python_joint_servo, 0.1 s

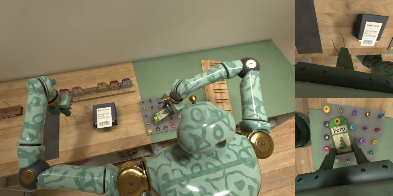R joints 123 22 -106 120 120 -76 9, 414 -16 94, 2 18 -98, 96 28 7, 49. L joints 127 77 -92 94 -130 139 -47, 463 461 209, -3 -11 -99, -23 -97 11, 0. Torso joints 205. Base. Camera 28 221 964, 48 -15 -86, -26 -97 2
right.servo_j([2.154, 0.387, -1.847, 2.086, 2.103, -1.321, 0.155])
right.gripper.move(0.049)
left.servo_j([2.218, 1.344, -1.612, 1.641, -2.274, 2.433, -0.819])
left.gripper.move(0.000)
torso.move(0.205)
base.move(0.000, 0.000, 0.000)

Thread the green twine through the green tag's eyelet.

right.servo_j([2.192, 0.292, -1.880, 2.029, 2.049, -1.170, 0.478])
right.gripper.move(0.040)
left.servo_j([2.197, 1.311, -1.544, 1.758, -2.178, 2.434, -0.666])
